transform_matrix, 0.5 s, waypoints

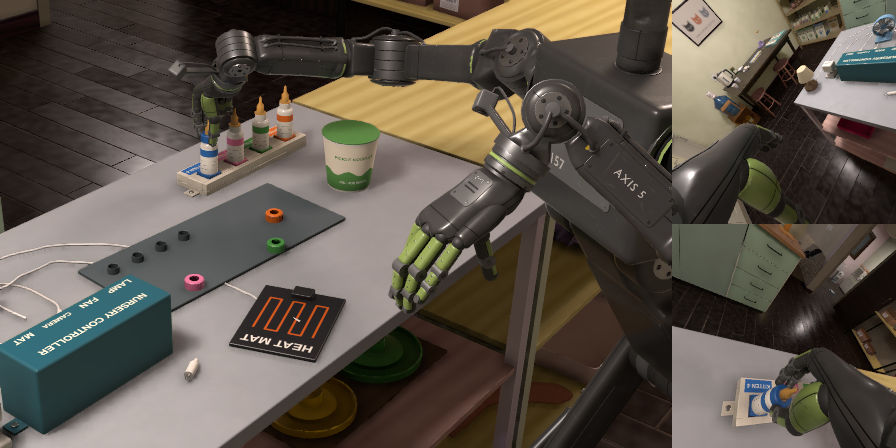R 437 -657 962, 1 0 -100, 0 -100 0, 24, tips 15 27 124, 24 66 125, 6 67 125, -10 43 56, -22 42 51. L 483 267 1185, 0 0 -100, -100 0 0, 96, tips 15 12 123, 21 -106 124, 4 -106 125, -13 -107 122, -28 -104 102. Base. Camera 1067 1164 1840, -39 -78 -48, -90 43 4
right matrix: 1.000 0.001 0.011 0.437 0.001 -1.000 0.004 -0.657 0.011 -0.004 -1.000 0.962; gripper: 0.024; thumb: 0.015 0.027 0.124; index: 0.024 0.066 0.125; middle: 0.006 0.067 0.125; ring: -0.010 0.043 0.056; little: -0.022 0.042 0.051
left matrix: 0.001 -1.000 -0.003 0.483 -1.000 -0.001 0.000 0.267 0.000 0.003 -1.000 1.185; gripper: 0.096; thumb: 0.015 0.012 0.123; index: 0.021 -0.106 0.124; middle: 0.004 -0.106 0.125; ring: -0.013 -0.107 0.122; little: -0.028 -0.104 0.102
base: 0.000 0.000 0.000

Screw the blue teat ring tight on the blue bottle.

right matrix: 0.934 -0.358 0.012 0.438 -0.358 -0.934 0.009 -0.656 0.008 -0.013 -1.000 0.962; gripper: 0.008; thumb: 0.020 0.045 0.119; index: 0.022 0.058 0.123; middle: 0.006 0.057 0.122; little: -0.021 0.041 0.051
left matrix: 0.001 -1.000 -0.002 0.484 -1.000 -0.001 -0.001 0.268 0.001 0.002 -1.000 1.185
base: 0.000 0.000 -0.001
